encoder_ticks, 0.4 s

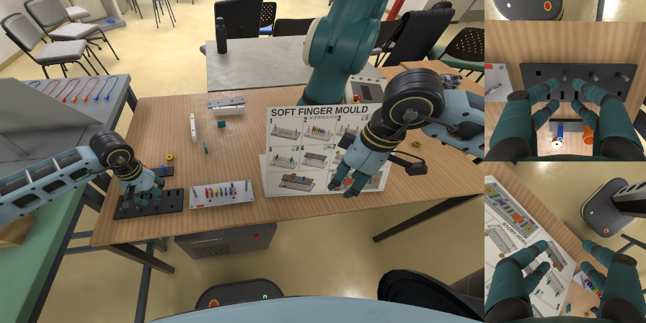R joints 77 85 -66 137 -83 98 97, 328 -284 210, 0 0 -100, -72 69 0, 48, tips 19 -32 131, 19 32 131, -19 32 131, -19 -32 131. L joints 62 59 -76 112 -107 85 142, 430 237 62, 0 0 -100, -1 100 0, 17, tips 19 17 132, 19 -16 131, -19 -16 131, -19 17 131. Torso joints 649. Base. Camera 127 -10 591, 60 -8 -79, -13 -99 0
2920,3012,1293,3610,1103,3161,3148,48,19,-32,131,19,32,131,-19,32,131,-19,-32,131,2752,2720,1182,3318,829,3019,3662,17,19,17,132,19,-16,131,-19,-16,131,-19,17,131,649,0,0,2048

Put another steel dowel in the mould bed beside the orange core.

2920,3012,1293,3610,1103,3161,3148,48,19,-32,131,19,32,131,-19,32,131,-19,-32,131,2746,2716,1178,3314,821,3012,3663,17,19,17,132,19,-17,131,-19,-17,131,-19,17,132,649,0,0,2048
